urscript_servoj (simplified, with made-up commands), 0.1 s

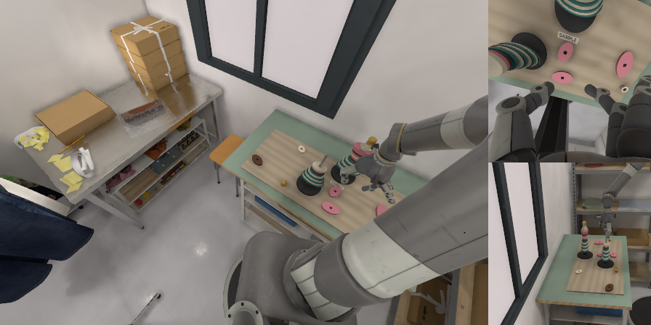R joints 50 19 24 123 -24 46 71, 439 -206 193, 0 1 -100, -19 -98 -1, 57, tips 0 -41 176, 30 123 159, 0 39 178, -30 125 157. Torso joints 851. Base. Camera 9 170 869, 55 11 -83, 19 -98 0
servoj([0.8694, 0.3393, 0.4114, 2.1551, -0.4107, 0.8001, 1.2344])
rq_move(160)
set_thumb([0.000, -0.041, 0.176])
set_index([0.030, 0.123, 0.159])
set_middle([0.000, 0.039, 0.178])
set_ring([-0.030, 0.125, 0.157])
set_torso([0.851])
set_base([0.000, 0.000, 0.0000])

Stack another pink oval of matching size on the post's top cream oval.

servoj([0.8005, 0.4263, 0.3114, 2.1692, -0.4090, 0.6665, 1.5393])
set_index([0.030, 0.125, 0.156])
set_base([0.000, 0.000, 0.0001])
